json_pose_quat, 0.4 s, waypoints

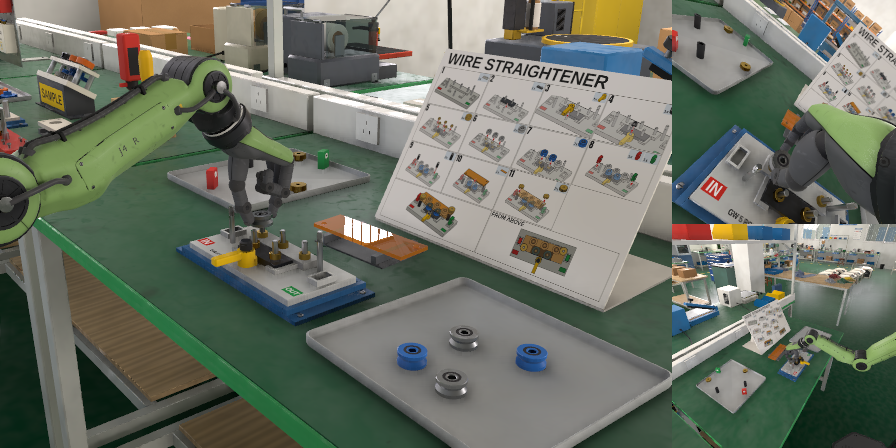R 640 -190 69, 1 1 -100, 99 -11 1, 15, tips 15 26 124, 15 67 125, 6 45 63, -11 43 56. Base. Camera -50 -900 423, 72 60 -35, 64 -77 1
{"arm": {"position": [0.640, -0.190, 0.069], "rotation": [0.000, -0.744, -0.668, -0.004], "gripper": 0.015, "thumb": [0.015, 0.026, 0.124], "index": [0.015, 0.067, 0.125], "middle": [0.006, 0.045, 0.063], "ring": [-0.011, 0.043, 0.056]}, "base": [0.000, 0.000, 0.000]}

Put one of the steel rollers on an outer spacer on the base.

{"arm": {"position": [0.639, -0.190, 0.061], "rotation": [0.000, -0.745, -0.667, -0.004], "gripper": 0.000, "thumb": [0.018, 0.042, 0.120], "index": [0.017, 0.051, 0.121]}}
